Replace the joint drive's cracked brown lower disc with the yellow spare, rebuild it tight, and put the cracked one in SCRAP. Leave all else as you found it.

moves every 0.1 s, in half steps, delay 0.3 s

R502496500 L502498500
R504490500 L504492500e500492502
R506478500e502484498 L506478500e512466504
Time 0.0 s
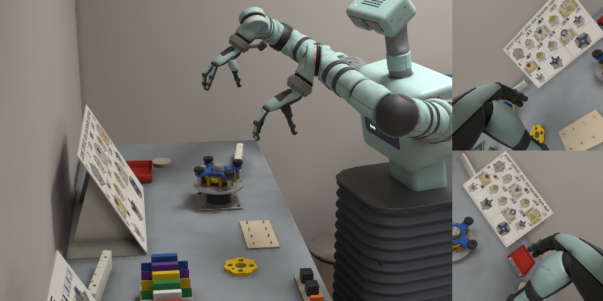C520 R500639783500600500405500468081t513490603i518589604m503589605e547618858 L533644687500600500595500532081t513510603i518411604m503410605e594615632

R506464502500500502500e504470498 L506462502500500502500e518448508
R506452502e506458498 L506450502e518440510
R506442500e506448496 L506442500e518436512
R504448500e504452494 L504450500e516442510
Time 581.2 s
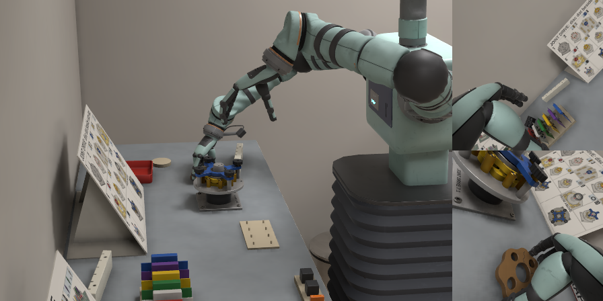C520 R485705780499600500431500428048t513498605i513580605m505537554e561621811 L515612617500600500599500512081t513510603i518411604m503410605e587576563

hold
hold
hold
R492496500500506502500
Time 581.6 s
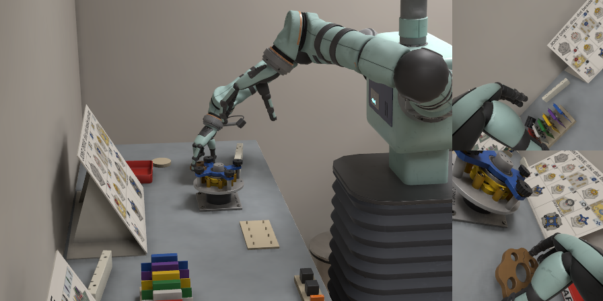C520 R486700781500600499431499428048t513498605i513580605m505538553e561618812 L515612617499600500599500512081t513510603i518411604m503410605e587576563

R482494500500516502500
R468494501500528500500
R456494503502540498500
R440494505502552498500
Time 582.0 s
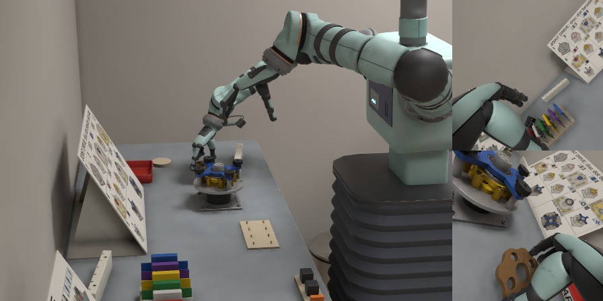C520 R484700781499600499428499431048t513498605i513580605m505538553e560618811 L515612617500600500599500512081t513510603i518411604m503410605e587576563

R428492506500562500500
R422490506502566502500e418452434
R424486508502564502500e418458424
R432484508502554502500e440482433
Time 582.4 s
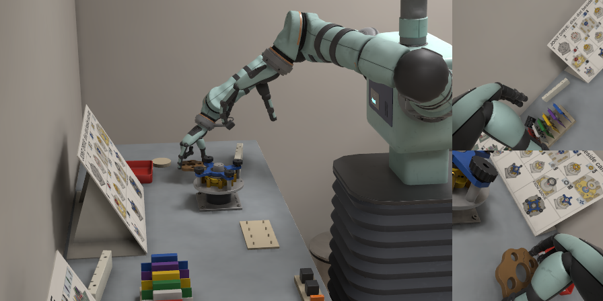C520 R473700782501600499409500458048t513498604i512580605m505538553e550613805 L515612617500600500599500512081t513510603i518411604m503410605e587576563

R446486507502544502500e461502449
R464490505502532502500
R478494505502520500500
hold
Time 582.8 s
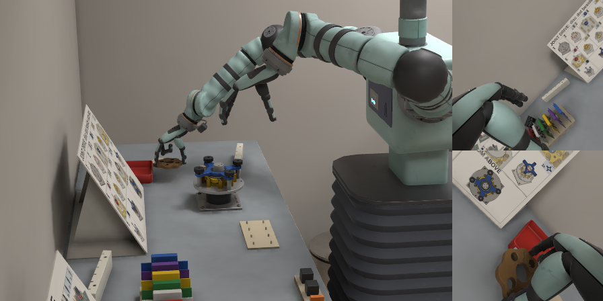C520 R456698783500600499400500505048t513498604i512580605m505538553e537608792 L514612617500600500599500512081t513510603i518411604m503410605e587576563

hold
R502496500
R502496500500502502500
hold
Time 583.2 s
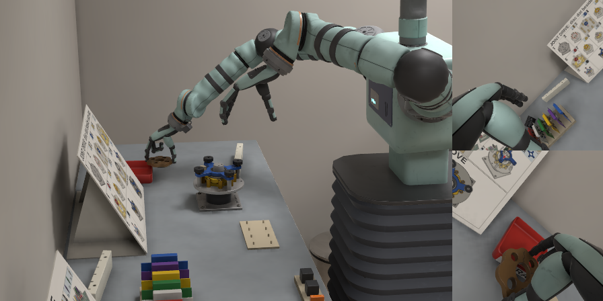C520 R453698784500600500401500513048t513498604i512580605m505538553e535609789 L515612617500600500599500512081t513510603i518411604m503410605e587576563

hold
hold
L502500500
Re498502502 L502506500e494512500
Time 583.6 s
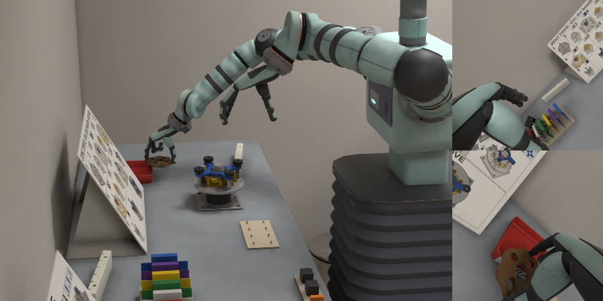C520 R453698784500600500401500514048t513498604i512580605m505538553e535609789 L515612617500600500599500512081t513510603i518411604m503410605e587576563

R504494498 L502512500e492522498
Re500504508 L502516498e492526498
Re500504510 L502518500e494526498
R502494500e500506512 L502524500e492532498
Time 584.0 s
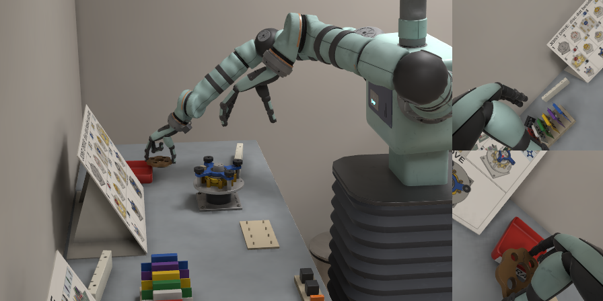C520 R453698784499600500401500514048t513498604i512580605m505538553e535609789 L515614617500600500599500512081t513510603i518411604m503410605e586579562

Re500508512 L502526500e490538498
Re502508514 L502528498e490540496
Re502510514 L502534498e492540496
Re502510514 L502536500e490542496
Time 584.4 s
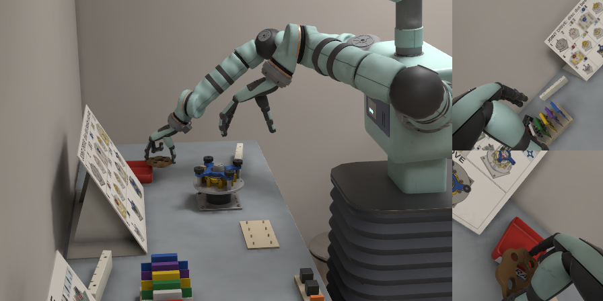C520 R453698784500600500401500514048t513498604i512580605m505538553e535610792 L514621617500600500599500512081t513510603i518411604m503410605e585585562

Re502512514 L502538500e490544496
Re504514514 L502540500500500498500e490544496
Rt501509501e504516514 L504540500e490546496
Re506518514 L504538500e490550496
